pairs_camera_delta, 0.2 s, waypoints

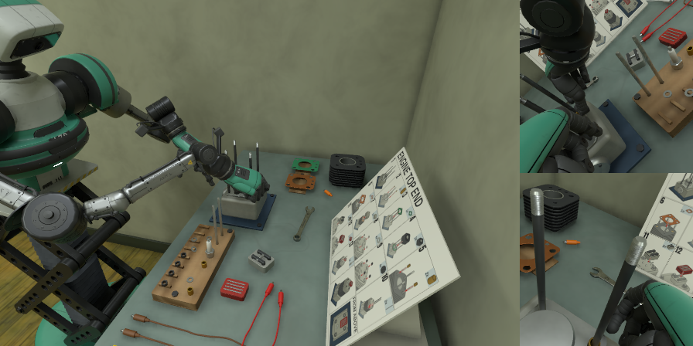R -26 64 884, 4 62 78, 100 4 -8, 11, tips 18 28 107, 17 65 108, 6 43 74, -10 40 66, -22 39 60. L -193 16 895, 1 87 50, -90 -21 38, 71, tips 15 12 123, 15 -106 124, 6 -43 75, -10 -40 66, -22 -39 59. Base. Camera 582, -1 -87 -49

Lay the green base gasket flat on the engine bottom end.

R: grip=+1 thumb thumb_x=+0 thumb_y=+0 thumb_z=+0 index index_x=+0 index_y=+0 index_z=+0 middle middle_x=+0 middle_y=+0 middle_z=+0 ring ring_x=+0 ring_y=+0 ring_z=+0 little little_x=+0 little_y=+0 little_z=+0 | L: position x=+2 y=-1 z=+6 rotation rx=-0.5 ry=-0.5 rz=-0.2 grip=-7 thumb thumb_x=+0 thumb_y=-10 thumb_z=+1 index index_x=+0 index_y=+5 index_z=+1 middle middle_x=+0 middle_y=+0 middle_z=-1 ring ring_x=+0 ring_y=+0 ring_z=+0 little little_x=+0 little_y=+0 little_z=+0 | base forward=+0 left=+0 turn_left=+0.0
